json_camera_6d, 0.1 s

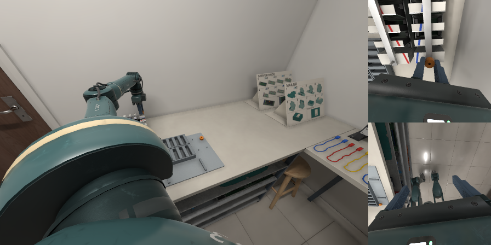R 370 165 156, 0 81 59, 59 48 -65, 110. L -274 -72 787, 0 81 59, -10 -59 80, 23. Base. Head 54 36. Camera 538, 0 -81 -59
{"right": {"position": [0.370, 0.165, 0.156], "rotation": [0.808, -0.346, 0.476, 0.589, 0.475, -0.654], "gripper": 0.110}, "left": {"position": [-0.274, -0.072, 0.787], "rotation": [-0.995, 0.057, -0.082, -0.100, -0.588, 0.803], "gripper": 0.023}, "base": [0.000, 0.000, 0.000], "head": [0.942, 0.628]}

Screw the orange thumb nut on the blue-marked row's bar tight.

{"right": {"position": [0.371, 0.166, 0.156], "rotation": [0.808, -0.346, 0.476, 0.589, 0.476, -0.653], "gripper": 0.110}, "left": {"position": [-0.273, -0.072, 0.786], "rotation": [-0.938, -0.206, 0.279, 0.346, -0.555, 0.757], "gripper": 0.000}, "base": [0.000, 0.000, 0.000], "head": [0.939, 0.628]}
